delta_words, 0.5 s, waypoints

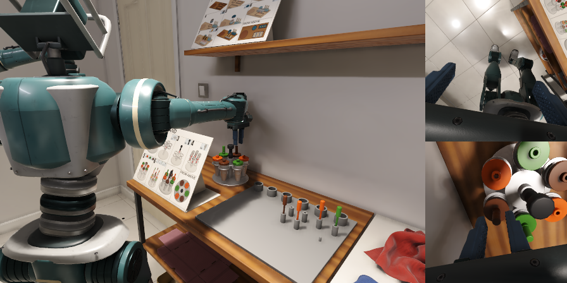R 123 332 1130, 0 100 0, -75 0 -66, 27. L -529 122 908, 0 100 0, 100 0 -8, 110. Base. Camera 511, 0 28 96, 100 1 0

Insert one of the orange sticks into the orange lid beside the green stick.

R right 74 up 6 near 178 ccw 12 L right 1 B500500500
